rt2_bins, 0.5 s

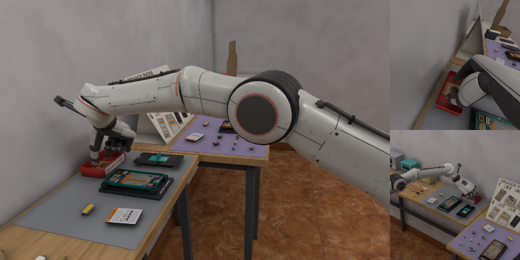R 955 58 41, 39 17 -91, 42 -91 1, 25, tips 21 33 177, 21 98 178, 9 61 103, -14 58 93, -30 56 85. Camera 199 419 409, 63 -69 -35, -75 -66 -5

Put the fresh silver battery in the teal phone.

0 96 141 161 128 128 132 211 128 129 128 128 128 128 128 128 129 128 128 128 128 128 128
